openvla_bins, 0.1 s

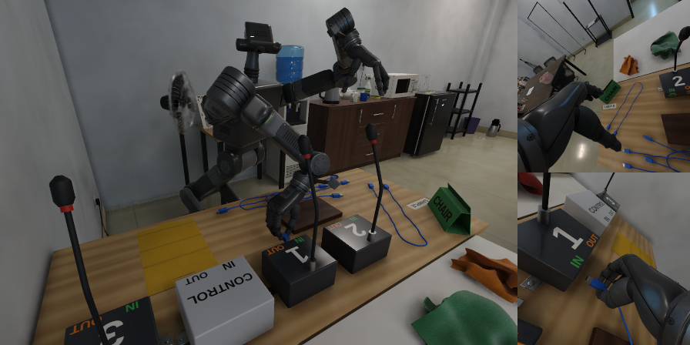R 71 176 744, -3 95 31, -86 13 -50, 9, tips 15 35 124, 21 60 125, 4 57 125, -13 54 122, -28 56 109. L 335 -265 836, 0 91 40, -81 -23 53, 96, tips 15 12 123, 21 -106 124, 4 -106 125, -13 -107 122, -28 -104 102. Base. Camera 1269, 0 -91 -40

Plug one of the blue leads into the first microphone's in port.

128 128 128 128 128 128 0 128 128 128 128 128 128 128 128 128 128 128 128 128 128 128 128 128 128 128 128 128 255 128 128 128 128 128 128 128 128 128 128 128 128 128 128 128 128 128 128
